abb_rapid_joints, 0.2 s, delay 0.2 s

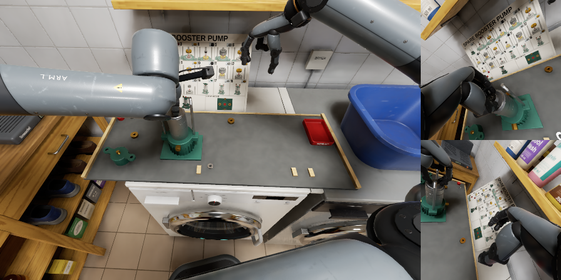R joints 52 82 -30 112 93 -71 8, 582 -256 276, 0 -1 -100, 81 58 -1, 67, tips 16 5 124, 27 88 125, 6 89 125, -13 41 67. L joints 98 55 -86 126 63 -81 102, 525 2 206, 0 0 -100, -100 -8 0, 17, tips 17 -31 123, 25 -64 124, 6 -63 124, -13 -40 64. Torso joints 649. Base. Head -12 52. Camera 124 -16 547, 61 -13 -78, -21 -98 0
T_ROB_R: MoveAbsJ [51.8,81.9,-30.0,112.2,93.0,-70.6,7.7], vmax, fine, tool0;
T_ROB_R: g_MoveTo 67.4;
T_ROB_R: Set_thumb [16.5,4.6,123.5];
T_ROB_R: Set_index [27.3,88.5,125.2];
T_ROB_R: Set_middle [5.6,88.5,124.7];
T_ROB_R: Set_ring [-13.1,40.5,66.7];
T_ROB_L: MoveAbsJ [97.6,54.5,-86.3,125.9,62.6,-80.8,101.5], vmax, fine, tool0;
T_ROB_L: g_MoveTo 16.8;
T_ROB_L: Set_thumb [16.7,-30.5,123.2];
T_ROB_L: Set_index [25.1,-64.3,124.3];
T_ROB_L: Set_middle [5.6,-63.4,124.0];
T_ROB_L: Set_ring [-13.1,-40.1,64.1];
Set_torso [648.5];
Set_base [0.0,0.0,0.0];
Set_head [-12.0,51.6];

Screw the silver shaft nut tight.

T_ROB_R: MoveAbsJ [51.8,82.0,-30.0,112.2,93.1,-70.6,7.7], vmax, fine, tool0;
T_ROB_R: g_MoveTo 68.1;
T_ROB_R: Set_thumb [16.6,4.0,123.5];
T_ROB_R: Set_index [27.7,88.9,125.2];
T_ROB_R: Set_middle [5.6,88.7,124.7];
T_ROB_R: Set_ring [-13.2,40.3,66.4];
T_ROB_L: MoveAbsJ [94.4,62.1,-85.1,127.5,63.9,-62.5,74.1], vmax, fine, tool0;
T_ROB_L: g_MoveTo 1.8;
T_ROB_L: Set_thumb [18.7,-47.9,117.3];
T_ROB_L: Set_index [24.1,-55.6,121.5];
T_ROB_L: Set_middle [5.6,-55.7,121.1];
T_ROB_L: Set_ring [-13.2,-40.1,59.4];
Set_base [0.0,-0.1,0.0];
